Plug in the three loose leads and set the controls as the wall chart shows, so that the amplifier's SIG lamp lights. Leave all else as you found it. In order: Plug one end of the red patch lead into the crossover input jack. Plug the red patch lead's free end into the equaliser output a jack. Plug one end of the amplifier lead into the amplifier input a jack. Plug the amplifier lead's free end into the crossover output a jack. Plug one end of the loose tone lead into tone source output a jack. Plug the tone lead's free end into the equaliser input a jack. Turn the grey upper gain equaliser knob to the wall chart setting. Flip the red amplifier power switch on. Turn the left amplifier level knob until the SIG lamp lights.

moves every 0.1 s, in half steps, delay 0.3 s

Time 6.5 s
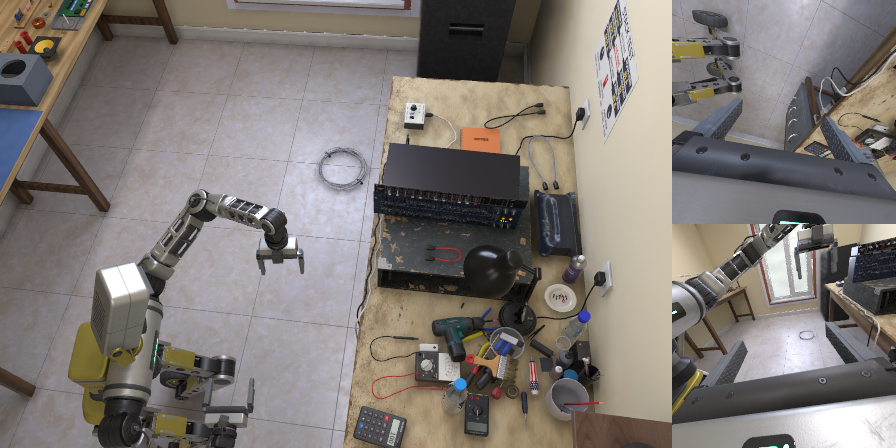C558 R401910372503507600600495498110e357964308 L435902453500597474600500500110e375872498

R500462500e498460500 L500460500e500460502
R500454500e502456498 L500452500e500456500
R500448500e509454498 L500448500e500454498
R500448500e509454498 L500450500e500454498
R500456500e502458500 L500456500e500458500
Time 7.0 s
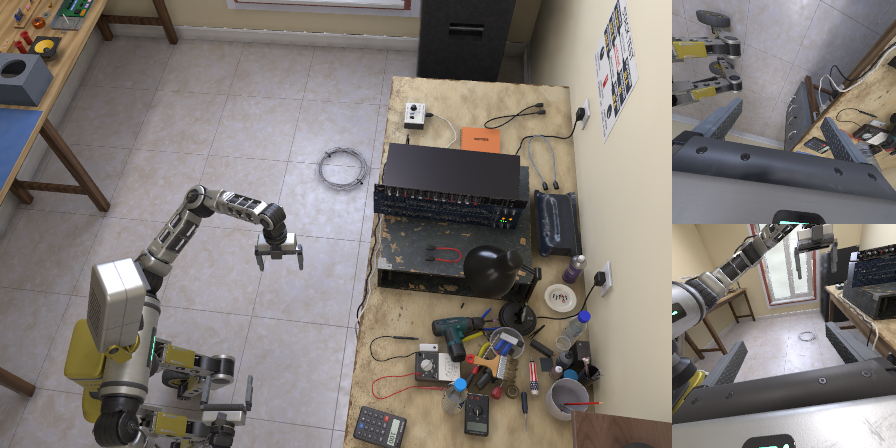C558 R401901372503507600600495498110e357955308 L435893453500597474600500500110e375864498

R500458500e500460500 L500458500e500458500
R500462500e498460502 L500462500e500460500
R500462500e498460500 L500460498e500460500
R500460500e500460500 L500460500e500460500
R500460500e500460500 L500462500e500460500
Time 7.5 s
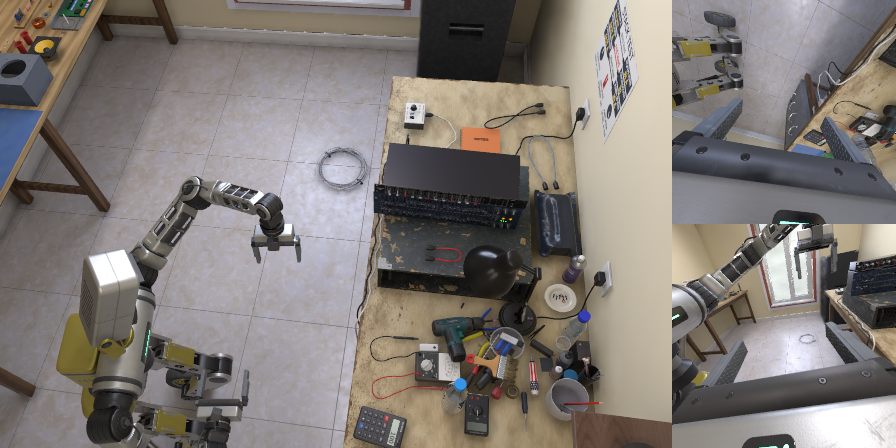C558 R400888372503507600600495498110e358943307 L435880453500597474600500500110e375852497

R500460500e500460500 L500462500e500460502
R500460500e498460502 L502460500e500460500
R500458500e500458500 L502458500e500458500
R500458500e500458500 L500458500e500458500
R500460500e498460500 L500460500e500460502
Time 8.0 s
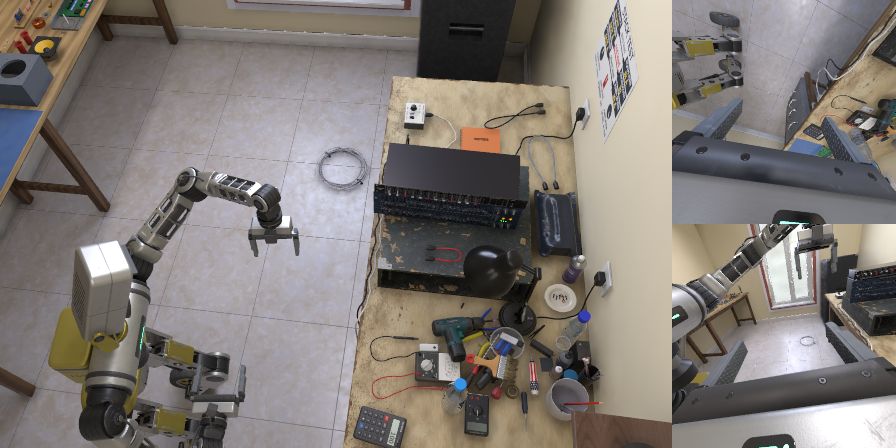C558 R401877372503507600600495498110e358932307 L435869453500597474600500500110e375841497

R500460500e498460500 L500460500e500460502
R500460500e498460502 L500460500e498460502
R500466500e493462503 L500466500e497460504
R500476500e489470502 L500476500e497468504
R500488500e494484501 L500488500e500484502
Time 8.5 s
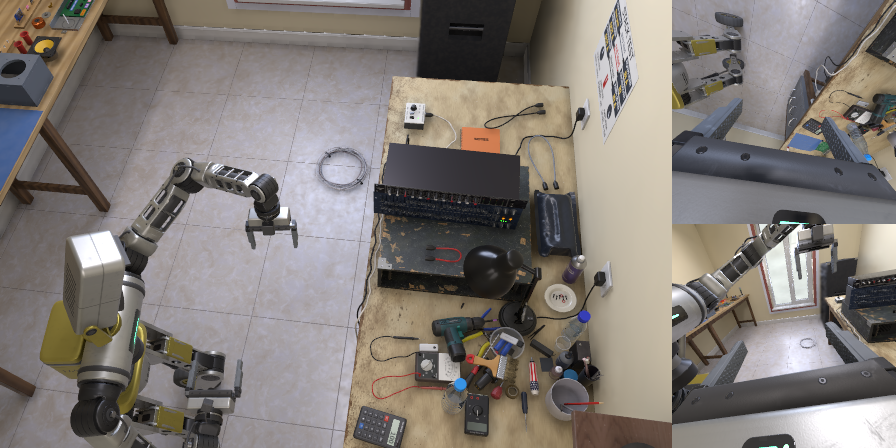C558 R401866372503507600600495498110e358921307 L435858453500597474600500500110e375829497

hold
hold
hold
hold
hold
